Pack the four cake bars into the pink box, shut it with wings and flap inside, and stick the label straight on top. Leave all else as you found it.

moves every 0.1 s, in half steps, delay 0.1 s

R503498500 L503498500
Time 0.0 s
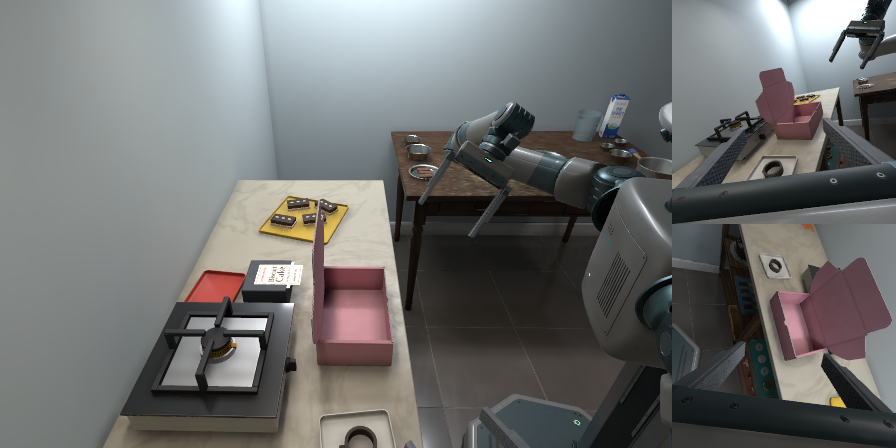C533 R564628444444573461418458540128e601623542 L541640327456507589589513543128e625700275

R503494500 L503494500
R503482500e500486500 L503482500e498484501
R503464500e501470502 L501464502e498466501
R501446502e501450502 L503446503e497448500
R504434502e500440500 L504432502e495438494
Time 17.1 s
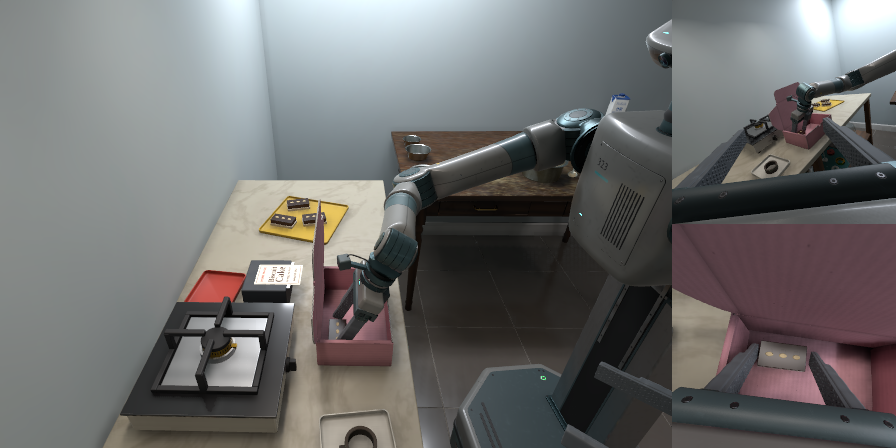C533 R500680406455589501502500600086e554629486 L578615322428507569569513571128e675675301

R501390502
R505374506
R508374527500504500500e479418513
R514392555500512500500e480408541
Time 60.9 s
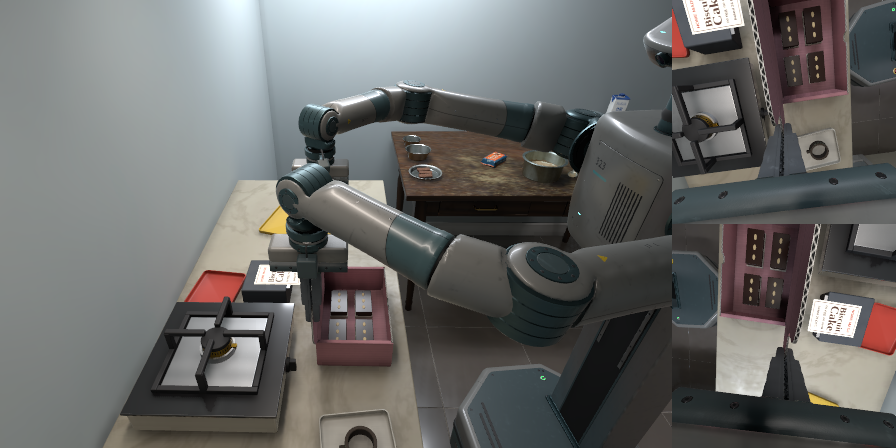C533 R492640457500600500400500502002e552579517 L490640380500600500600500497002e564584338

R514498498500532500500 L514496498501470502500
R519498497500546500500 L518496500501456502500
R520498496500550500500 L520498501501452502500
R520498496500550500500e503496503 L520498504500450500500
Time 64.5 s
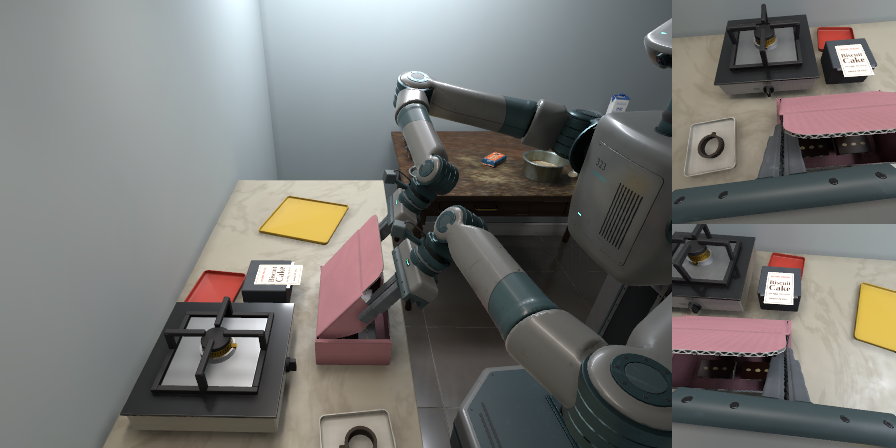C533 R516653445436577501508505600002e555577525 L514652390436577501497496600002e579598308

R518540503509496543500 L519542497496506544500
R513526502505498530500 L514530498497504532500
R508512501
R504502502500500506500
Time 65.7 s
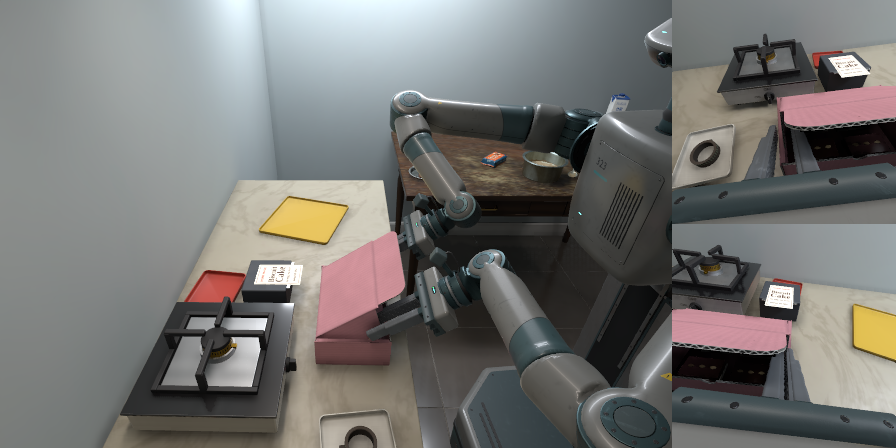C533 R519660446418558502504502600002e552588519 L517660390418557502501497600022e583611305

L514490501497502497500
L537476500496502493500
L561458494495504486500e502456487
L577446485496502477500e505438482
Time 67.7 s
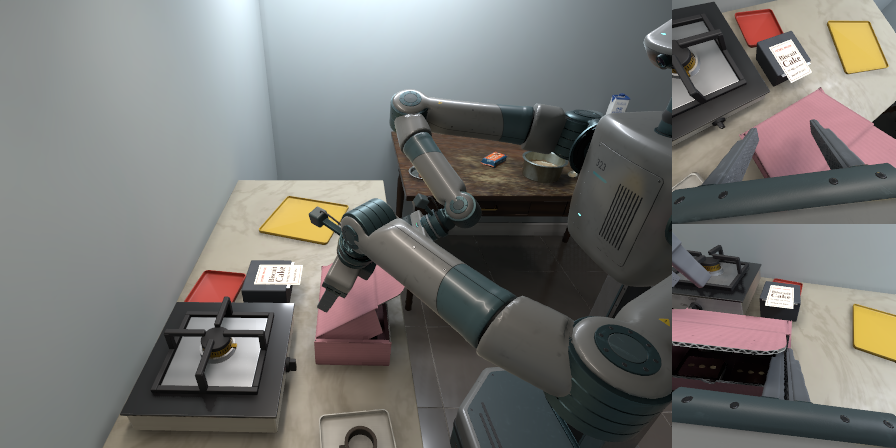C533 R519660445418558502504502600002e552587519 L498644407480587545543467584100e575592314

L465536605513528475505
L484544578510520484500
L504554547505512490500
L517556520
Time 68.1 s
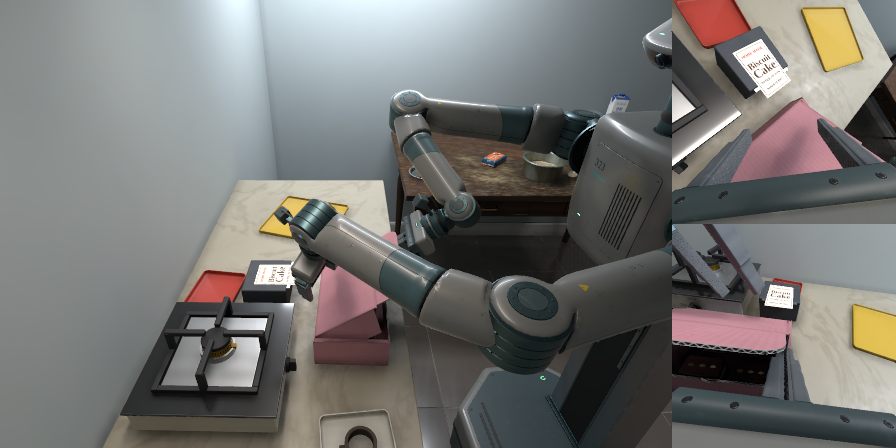C533 R519660446418558502504502600002e552587518 L492651423500585552550455574110e563599338

R503496497500500503520 L521548506
L516530500
hold
R501498502500500500500
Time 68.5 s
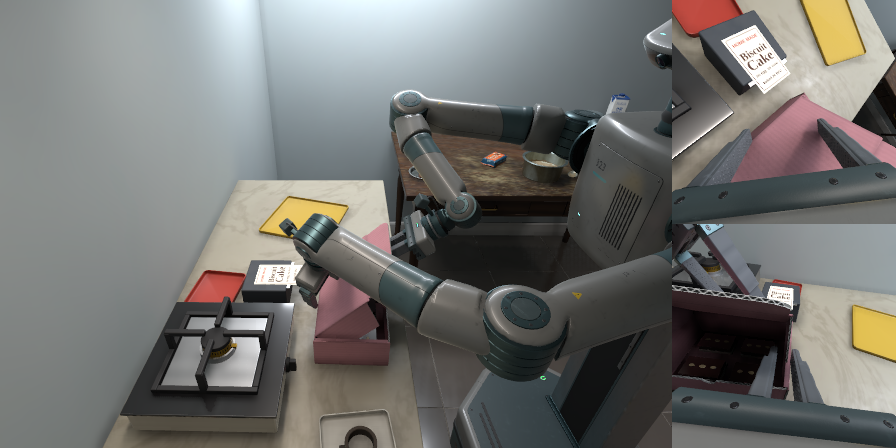C533 R519660445418557502504502600022e552587518 L495658425501585553551454573110e563604339

R511492501500500497500 L503500500500500500500
R535478501502498493500
R561462497504496486500e503466500
R581448492503496476500e506446498 L503498500
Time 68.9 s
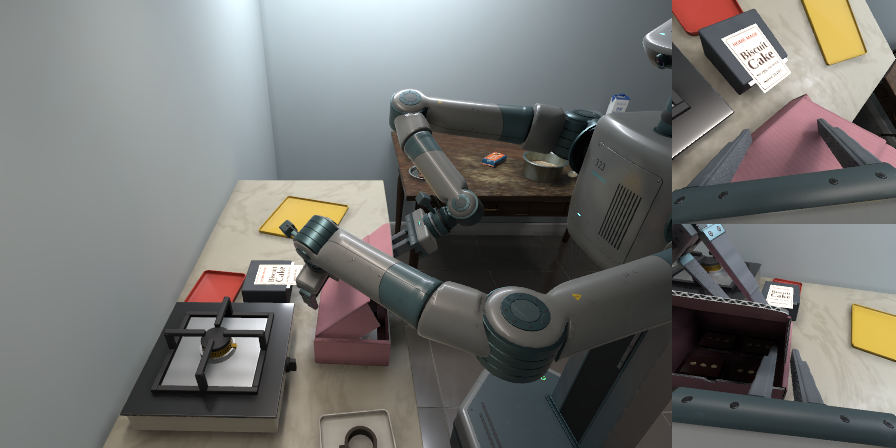C533 R521658446419559502504502600022e552586518 L495659425502585553550454573110e563604339

R588440476502498472508e503436482
R581434447500500470500e499436456
R570430422500500473513e496438429
R561428406500500473500e497440418
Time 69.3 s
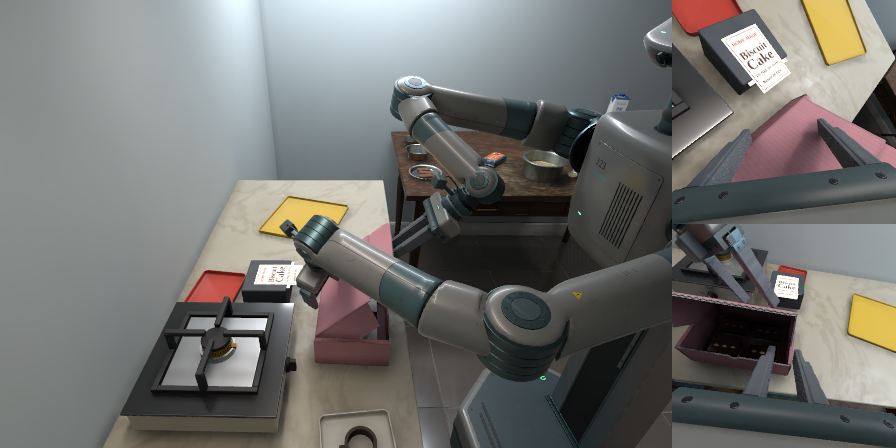C533 R534648441429570502503500600039e552577516 L495659425501585553551454573110e563604339

R543422404500500473510e502438424
R516416412499500472500
R482410422498500470511
R456408435498500467500
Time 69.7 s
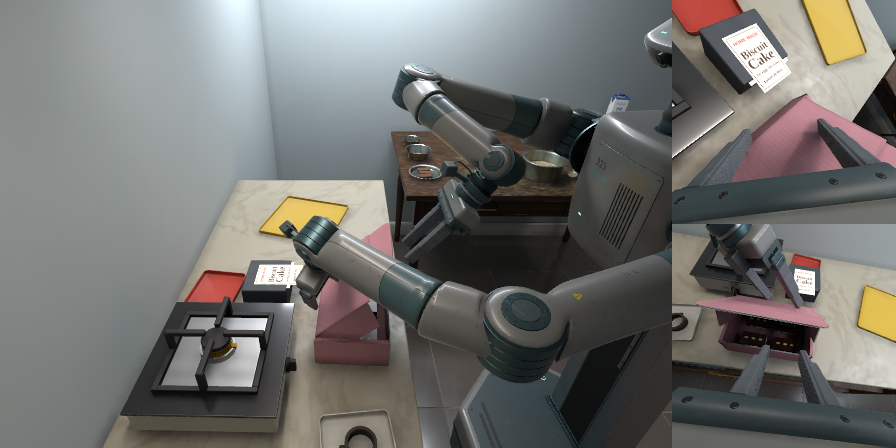C533 R540636425440580502503499600059e552566503 L495659424502585553551454573110e563604339

R452422449496500471500
R465448469
hold
hold
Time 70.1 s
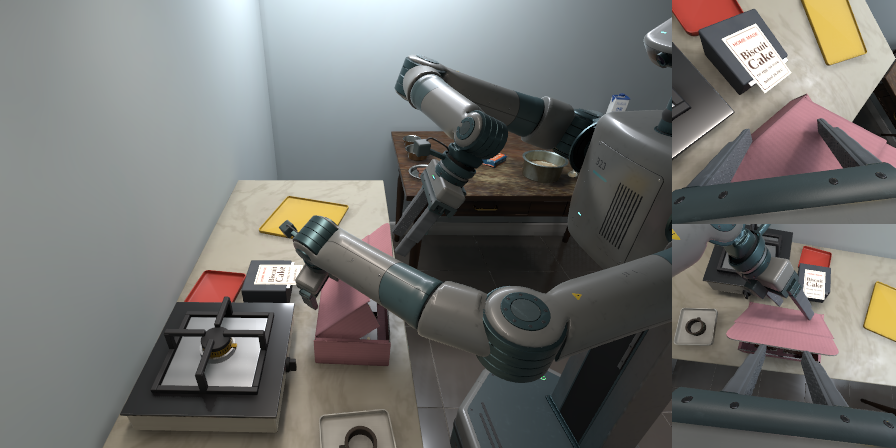C533 R533624417453588501503500600060e554561500 L495659425502585553551454573110e563604339

R503496500500500500500
hold
hold
R493508501500502500500
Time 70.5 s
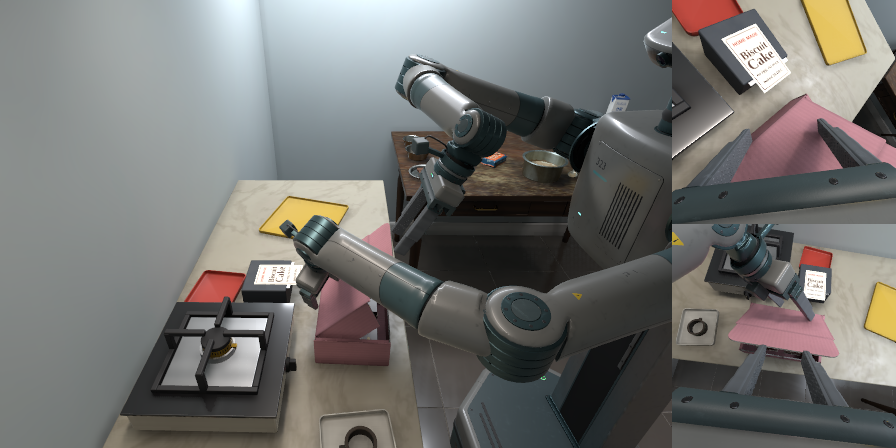C533 R533624417453588501503500600060e554561500 L495659425501585553551454573110e563604339

R484516500500504500500
R484520500
R490518501
R501518502501500504500
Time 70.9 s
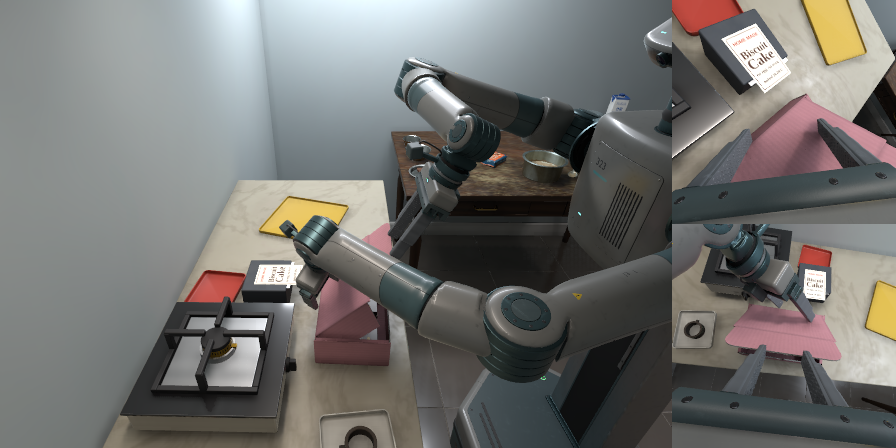C533 R531626417454589502505500600060e553562500 L495659425502585553551454573110e563604339

R513520502499500508500
R518528503500498516500
R517536504500498521500
R514542504502496530500
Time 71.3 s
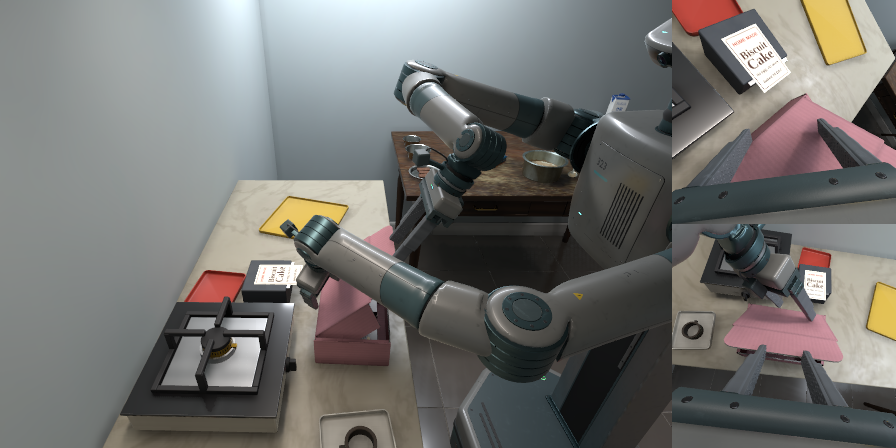C533 R533629417449586502504500600059e553564499 L495659425501585553551454573110e563604339

R511548504502498536500
R504552502502498536500
R498554501502498533500e491532460
R490554501500498524500e492536470
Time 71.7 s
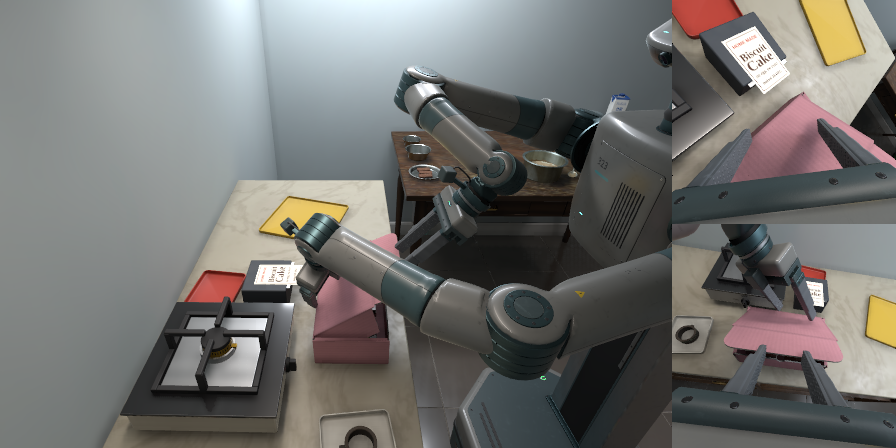C533 R535636417434575502503500600059e552566494 L495658425500585553552455573110e563603339

R483554502502498517500e491536481
R474554501499500511500e492538488
R470552502501500510500e492538497
R474536501
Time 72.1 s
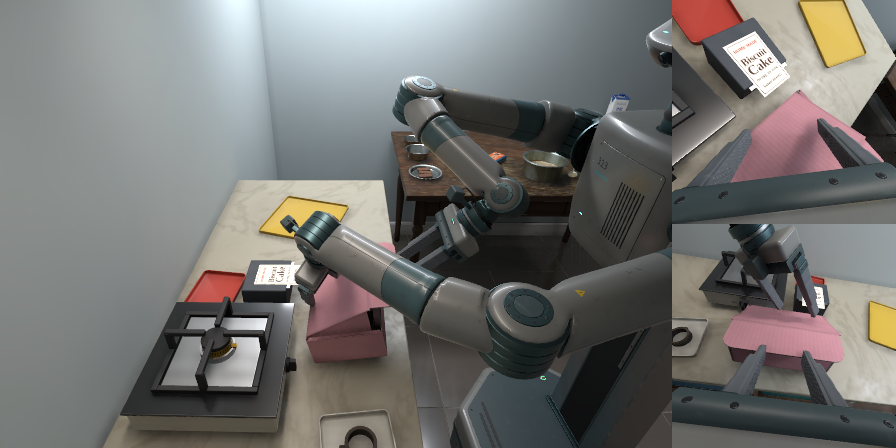C533 R534644418427568502503500600059e551571489 L493657425499585553553456572110e563603339

hold
hold
hold
hold
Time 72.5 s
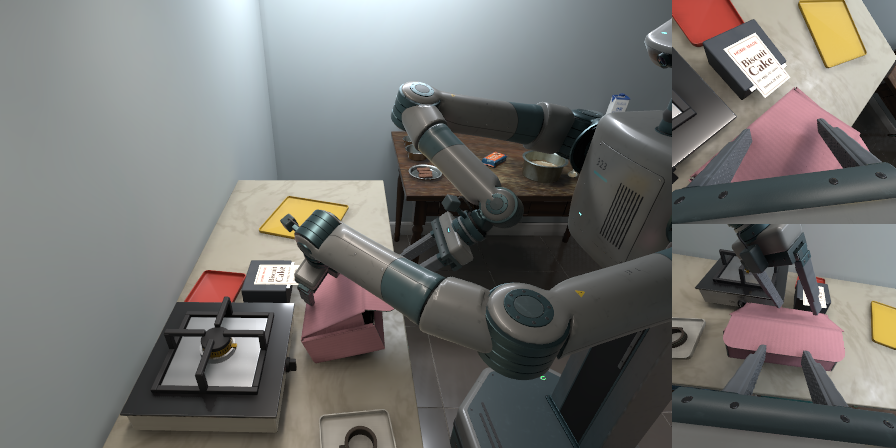C533 R532648418426567502503500600059e550574489 L493657425498585552554457572110e563603339

R493498501500500516500e503488479 L516516500
R496492501501500528500e507474454 L517514498
R500484500502498536500e511464440 L520512498501498486500
R503476500501498531500e513462446 L524510500
R503470500500498521500e515458460 L527508500501498483500
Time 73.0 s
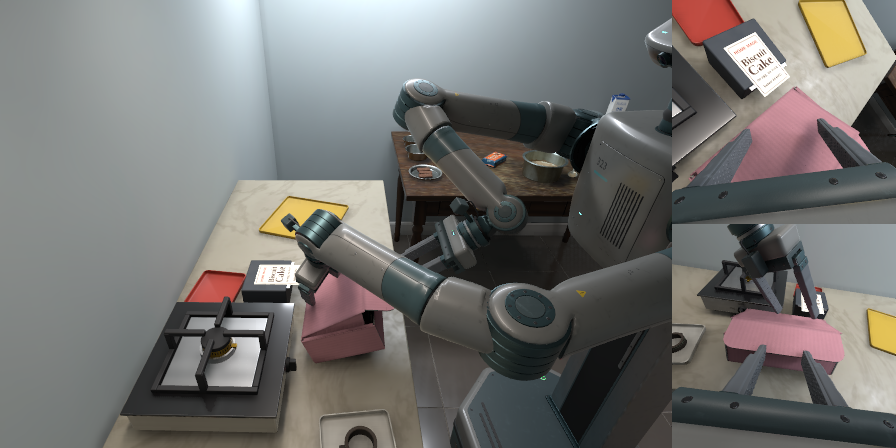C533 R533647418419558503503500600060e551571483 L494656424499585552553456572110e563602339

R501468502501500513500e514456477 L530506500501496483500
R501468502e514460488 L530506500501496483500
R500470500 L530506500501496483500
R498470501500500500500 L528508502501498483500
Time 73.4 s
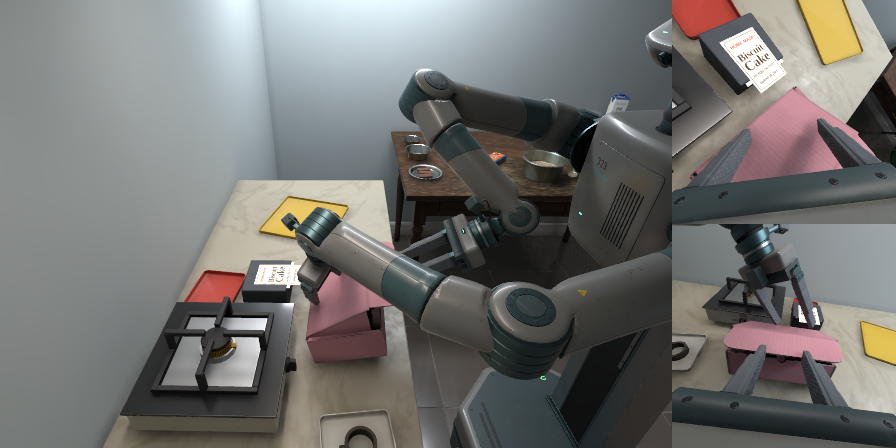C533 R534642417414550503503500600060e554564476 L496655424502585552551454573110e563602339

R496470501499498496500 L525508502501498483500
R489464502499498490500 L517508501500498484500
R483458502498500486500 L510504502501498486500
R477454501498500480500 L503500503
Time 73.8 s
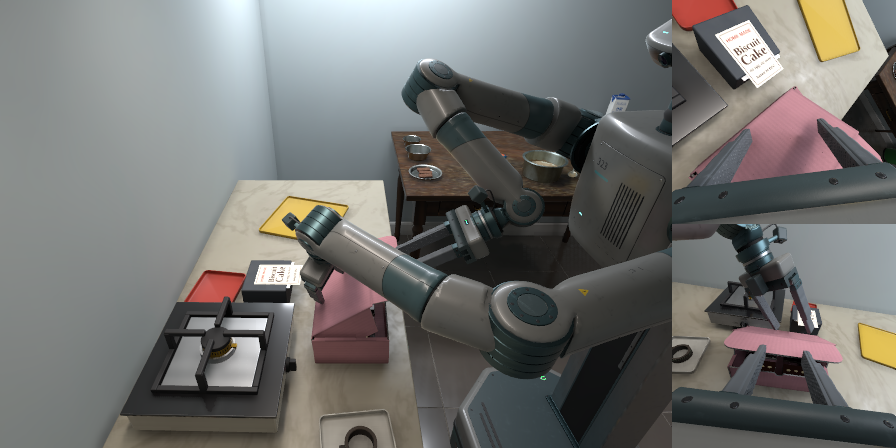C533 R535636417415552502503500600060e555559479 L499654424506585552549452573110e563601339

R480454502499500477500 L495494504502498490500
R493460501499500477500e511466552 L486486505
R511468501499500477500 L474482504502498499500
R521480500497500473500 L463484506501500510500
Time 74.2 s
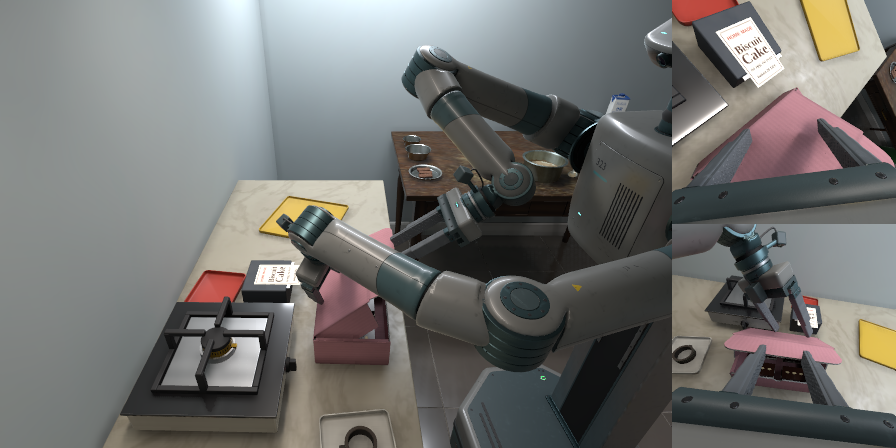C533 R532630418422562503503500600060e556553488 L497654424509585552547450573110e562601342

R523490501499500466500 L457494506500500518500
R517498501497500460500 L467500505500500518500
R514502501498500459500 L480502504
R511502501498500470500
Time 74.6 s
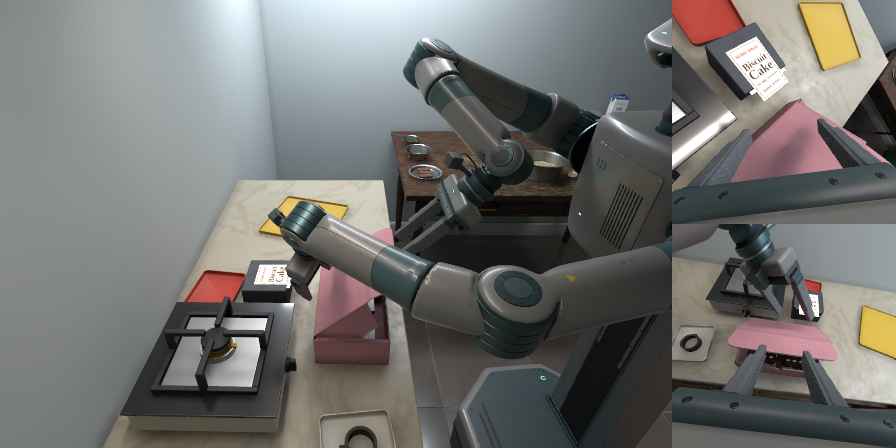C533 R535627418434575503503499600060e557551493 L491652425503585553550453573110e561600345

hold
hold
hold
hold
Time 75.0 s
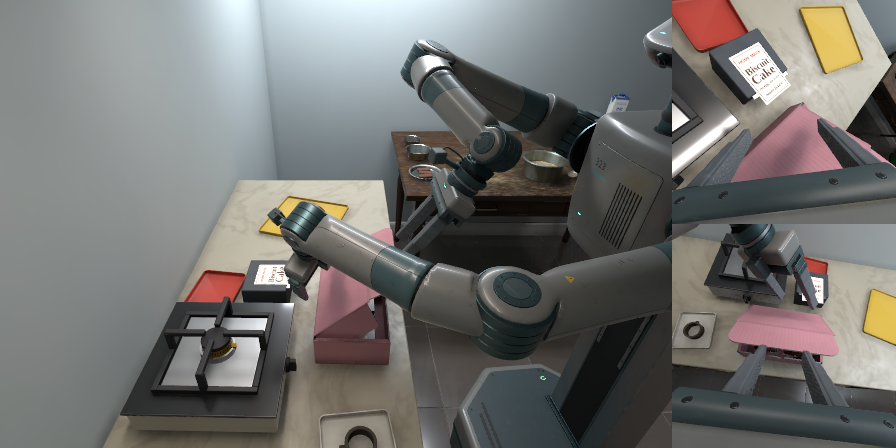C533 R536628418444583502503500600060e557552497 L490652425501585553551454573110e561600345

hold
L504526502502490493500
R500500500 L507548502504482489500
R493508501500500494500 L516560500504482489500
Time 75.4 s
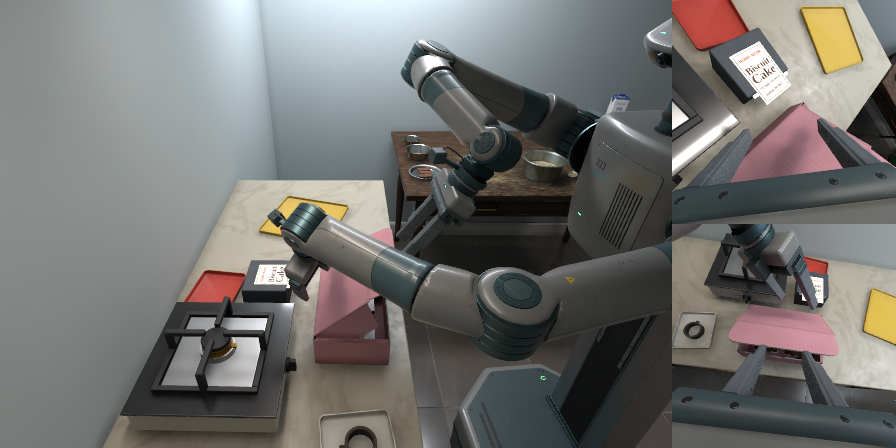C533 R536628418444583502503500600060e557552497 L490654425502585553548453574110e561600345

R483516502499500490500 L521548500
R481520503 L521528500500496497500
R486518502
R497520500501498507500e496508493
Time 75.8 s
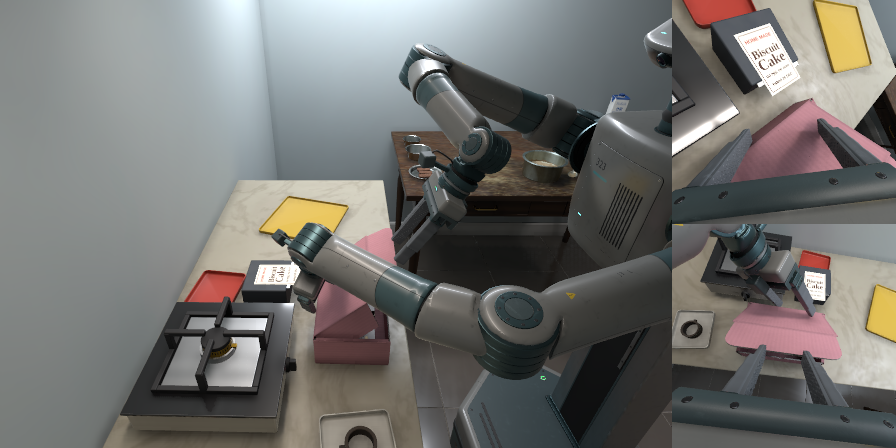C533 R533630418448585502503500600060e556555498 L492662425501584554542450576110e563606342

R506522500502500517500
R508530501501500528500
R506538500501500534500
R503542500501500534500
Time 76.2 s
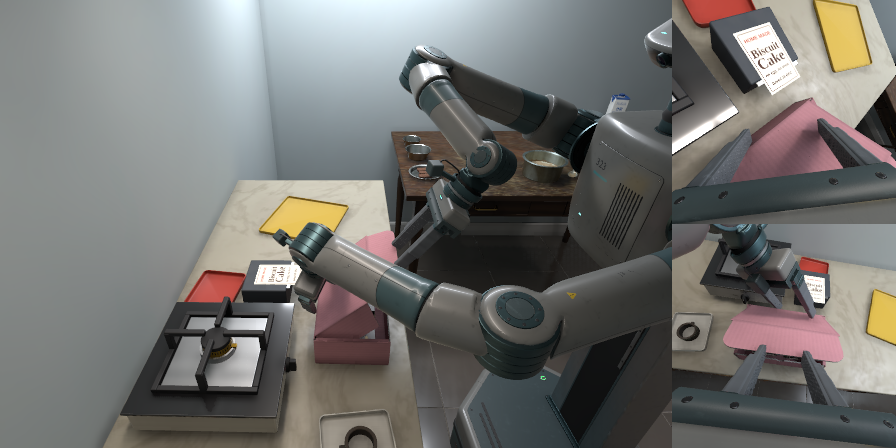C533 R534634418440580502503500600060e556555496 L492662425501584554542450576111e563606341

R498544501502500533500
R493546501501500526500
R489548502500500518500
R480550502501500513500e487540482
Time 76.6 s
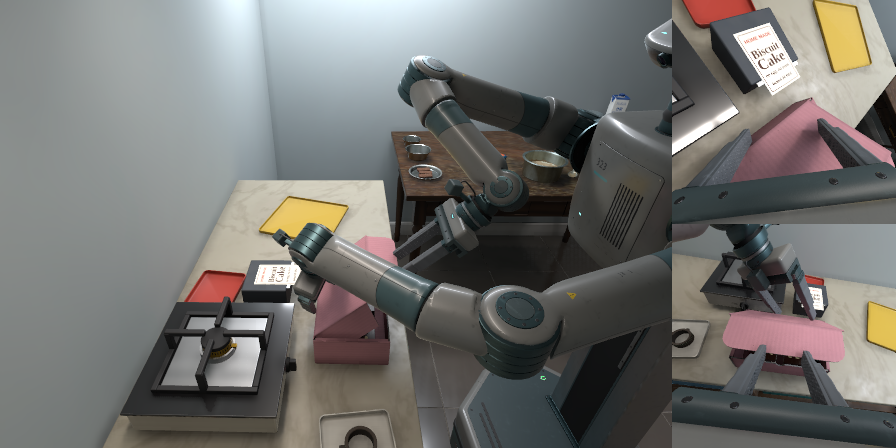C533 R534641418427569502503500600060e554560488 L492662425501584554542450576111e563606342

R476548503501500510500e490536485
R479534503e494526490
R489518502e494518500
Re497510503
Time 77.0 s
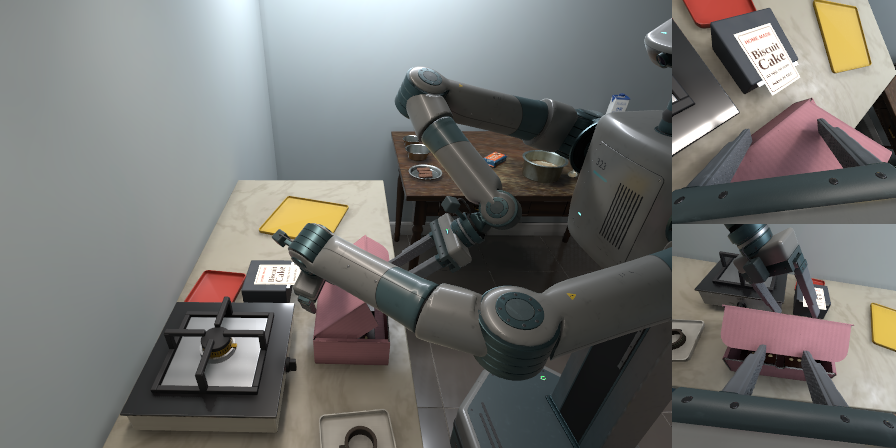C533 R531648418424565503503500600060e552565485 L492662425501584555541450576110e563606341

hold
hold
R489502502500500500500
R477508501499500496500
R467512502498502483500
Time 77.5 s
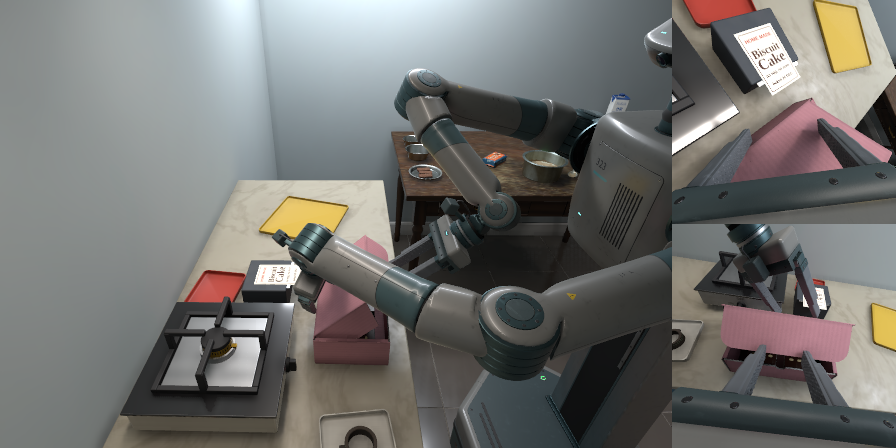C533 R531649418424565503503500600060e552566485 L492662425501584555541450576110e563606341

R467516502499502472500 L506502500
R481520503498500467500e499506544 L504512502
R498526501498500470500 L506522500
R510534502499500474500 L507530502
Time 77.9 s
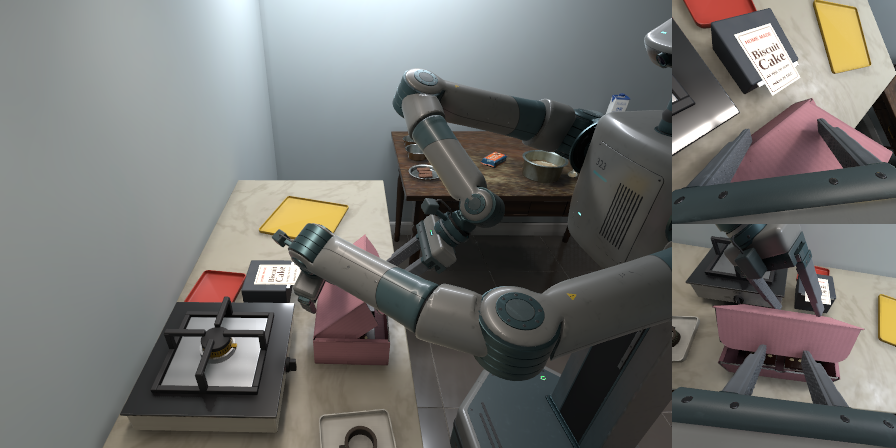C533 R526652418433574503504500600060e552567491 L492662425501584555541450576110e563606341

R514538501499500477500 L507532502
R513540499500500479500 L506530500
R511540501498500480500 L504526502
R508530501498500486500 L504526502
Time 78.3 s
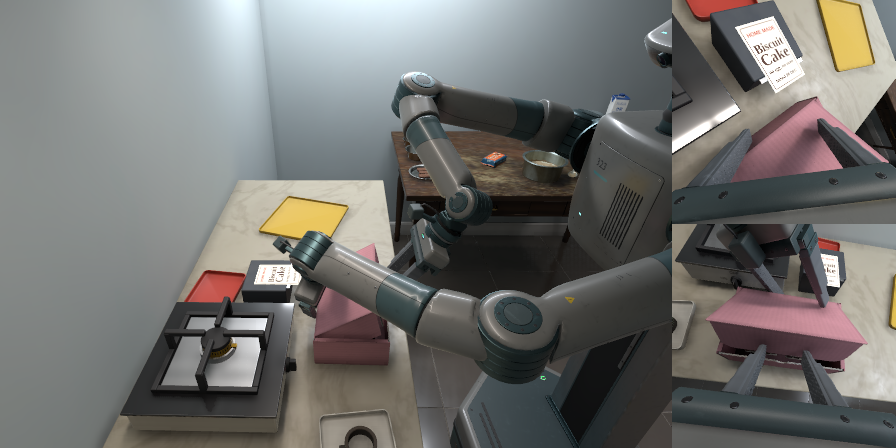C533 R528658418444583502503500600060e551570494 L492666425501584555541450576110e563608342

R507516502 L504528502
R511504501 L504528502
R518494500500500500500 L504528502
R530482500 L504530502
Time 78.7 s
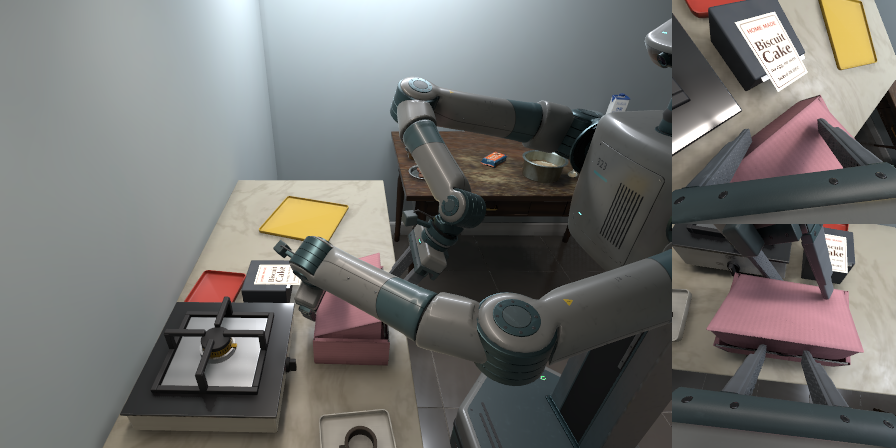C533 R530662418450587502504500600060e550573495 L492669425502583555542449575111e563610342

R541470498e505474490 L503532500
R551452498 L503530500
R554440498 L503526500
R541452501
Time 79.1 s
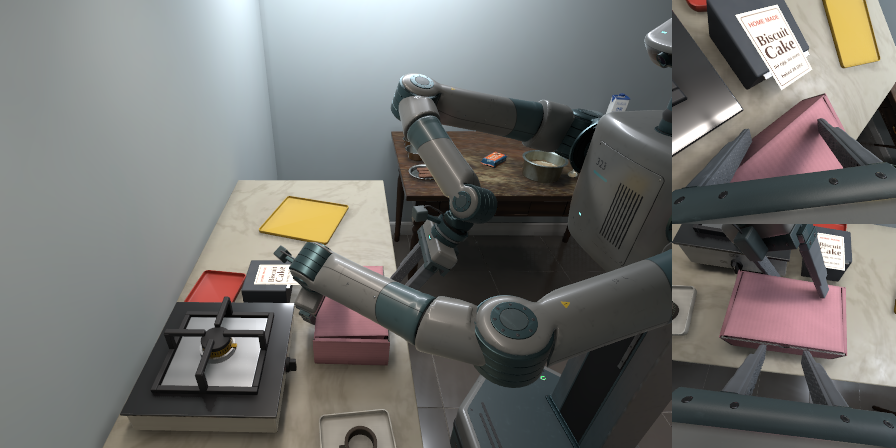C533 R535658417450586502503500600060e551570493 L492672425502583555542449575111e563612343

R524472500
hold
R501498502 L503514500
hold
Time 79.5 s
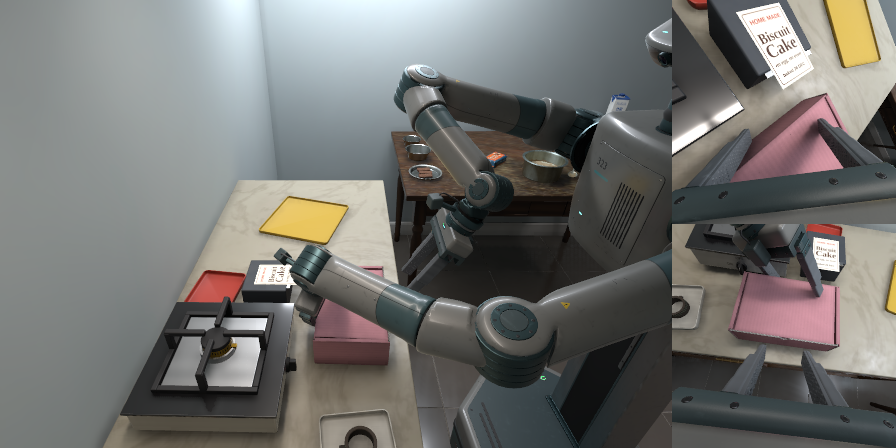C533 R541652417450586502503500600060e552565493 L492673425502583556541449575111e563612343

hold
hold
R484500509510488502497 L503492500
R466502519518478503495 L500468500496500501496
R450502525527468506500 L497428500
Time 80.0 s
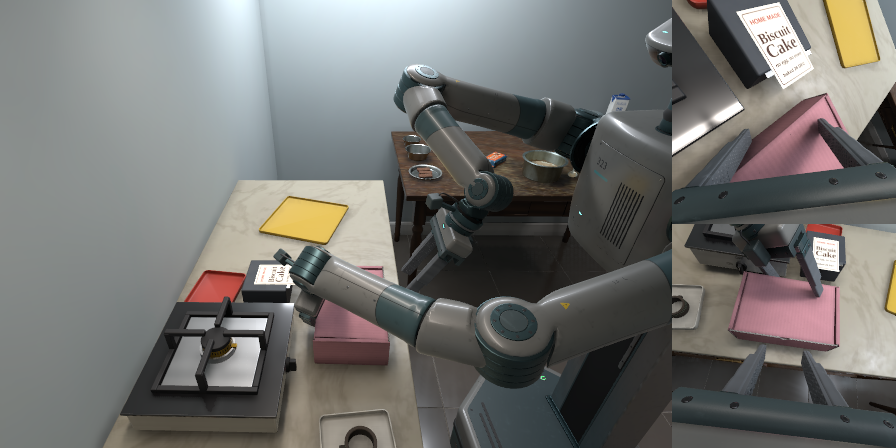C533 R540652417450586502502499600057e552565493 L492673425502583556541448575111e563612343

R449502526529466506497 L499394496497502503493
R449500526528464507500e505486509 L505386482499510508500
R449502526528464507500 L515398466500520516493
R449502526528464507500 L520424450502530520500
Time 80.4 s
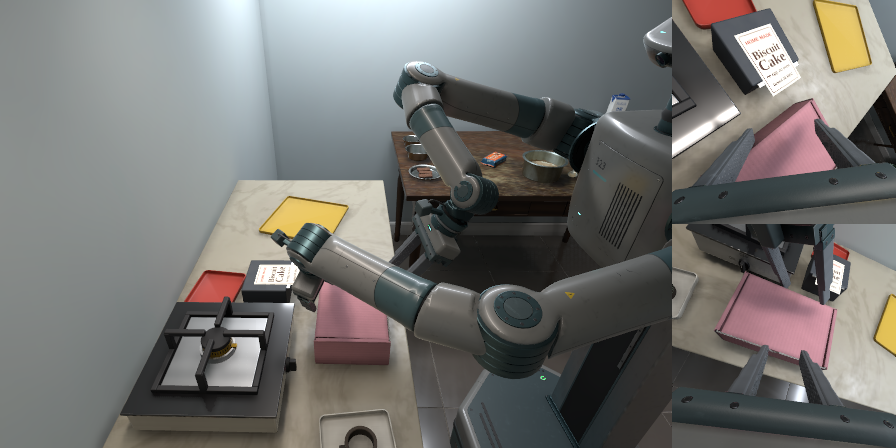C533 R531653421446584506484483597052e553563494 L492659425501584554543451576101e563604341

R447502525529464506495 L524448439501536523493
R446502523529464506500 L524466436503538524500
R446502526529464506497 L525474435501538526493
R447502525528464507500 L527476437501538526500
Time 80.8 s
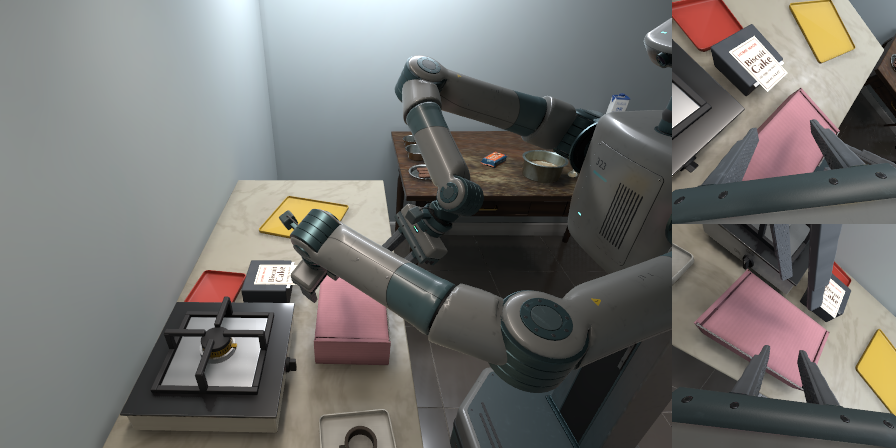C533 R522653425442581508466467588047e553561496 L495649415501584555562457565087e566600332

R449502526528464507500e504492507 L527476437501540526493
R447502525528464507500 L527476437501540526500
R447502525529466506495 L527478437501540526493e527500452
R447502525529466506500 L525478435501538526500e527498452
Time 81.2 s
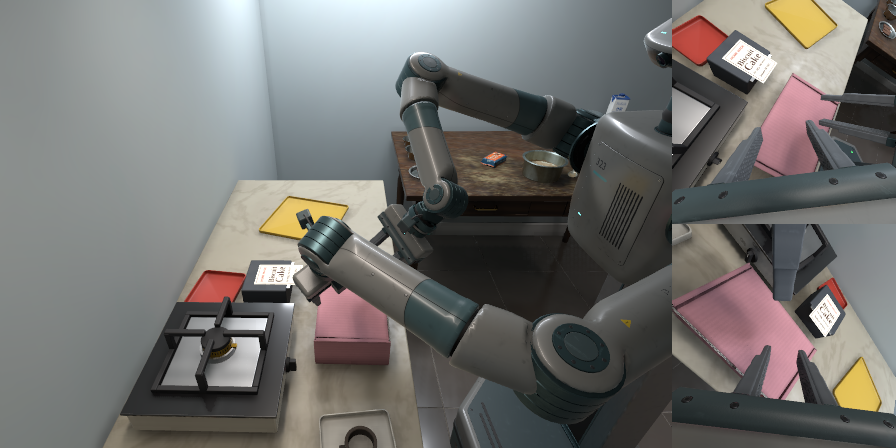C533 R513654429437577508450452572044e554559498 L499645405500583555581467549073e570600322

R447502525529464506497 L524478436503538527493e528500454
R447502525528464507500 L525480435501538526500e527500455
R447502525527464506500 L525478438501538526493
R447504525529464506500e499516523 L527478437501538526500
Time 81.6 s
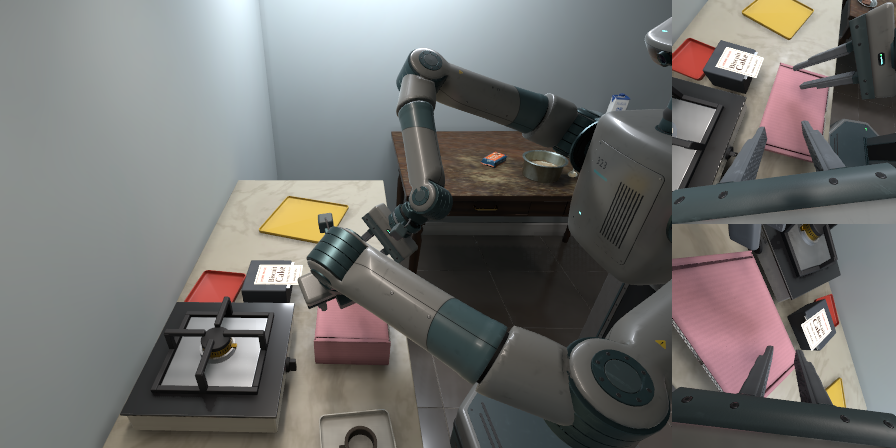C533 R504654433433574508439439552036e555558499 L503642394499583556594481530059e576600313

R446500523529464506495e494522529 L525474438501538526493
R447502525529464506500e493524528 L525474438501538526500
R447504525528464507497e494528532 L525480441501538523493
R447502525528464507500e495532537 L520486459502528517500
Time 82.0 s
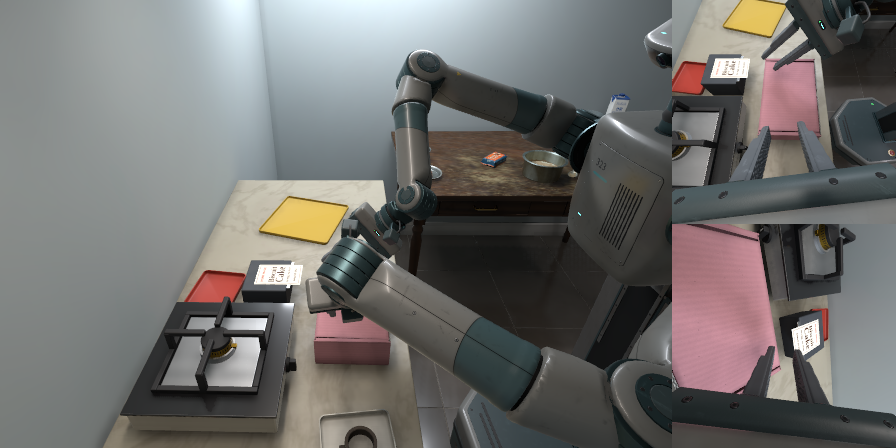C533 R495655437429570506433431528031e554560503 L507638383499582557600495508045e581599305

R450502522527466506500e495536537 L511490477501514510493
R465500518518476505500e495530528 L506496495500504503500
Re496520514 L501498502500500500493
hold
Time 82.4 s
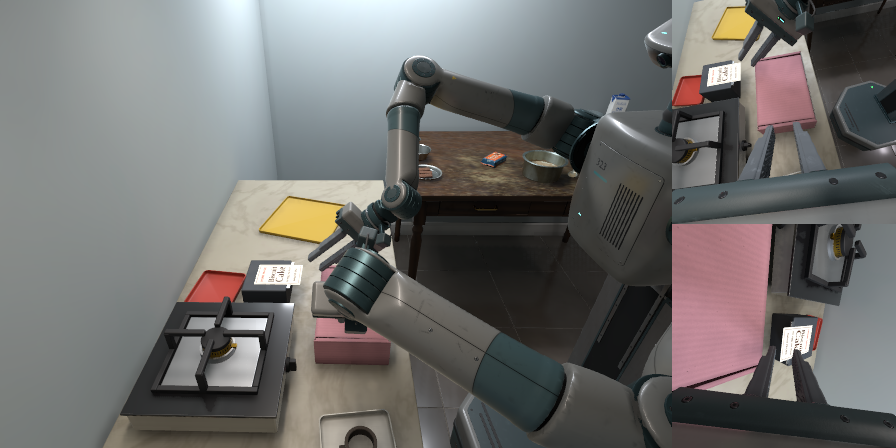C533 R487656440426567502433426504028e554565509 L509637377499582557600503497031e584600302

L503498503500500500493
R503498500500500500500
L503498503500500500493
hold
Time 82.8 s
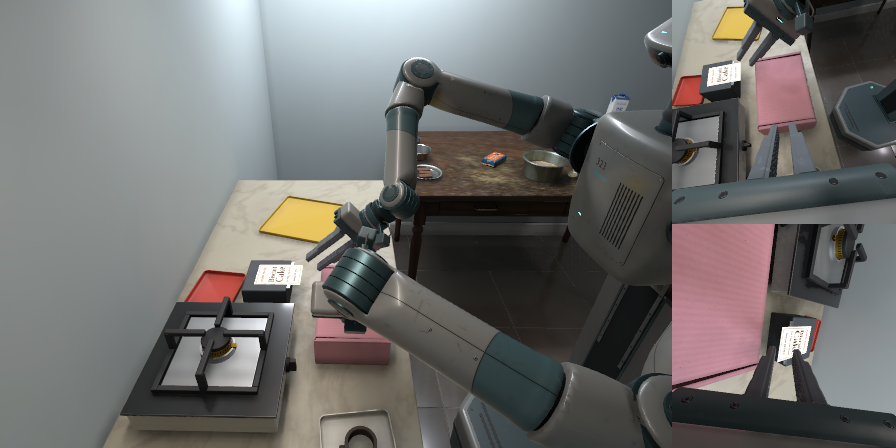C533 R486656440426567502433426501028e554565509 L509637377500582558600503497017e584599302

L501498502500500500497
hold
R495502504 L503498500500500500497
R477518504
